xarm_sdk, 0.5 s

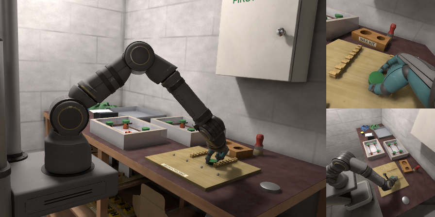R 556 -131 846, 8 49 -87, 99 -17 0, 20, tips 13 16 105, 13 61 105, 5 36 57. Camera -231 -779 1199, 63 76 -17, 78 -63 6
arm.set_servo_cartesian([555.6, -131.2, 845.9, -179.8, -30.0, 80.0])
arm.set_gripper_position(208)
arm.move_thumb(12.8, 16.1, 104.5)
arm.move_index(12.6, 60.7, 105.4)
arm.move_middle(5.4, 36.3, 57.4)

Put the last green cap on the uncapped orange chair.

arm.set_servo_cartesian([555.7, -128.1, 875.2, -179.8, -30.0, 80.0])
arm.set_gripper_position(53)
arm.move_thumb(13.7, 27.9, 102.5)
arm.move_index(13.9, 48.3, 102.7)
arm.move_middle(5.4, 37.3, 53.5)
